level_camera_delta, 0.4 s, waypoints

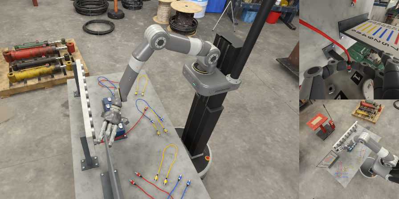R -181 983 670, -26 56 -79, 20 -77 -61, 8, tips 0 -17 158, 30 94 177, 0 14 161, -30 94 177. Base. Camera 1989, 5 69 72, 100 -8 0

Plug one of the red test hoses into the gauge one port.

R493499497499501500492t500509494i500500500m500485491r500500500 B500500500
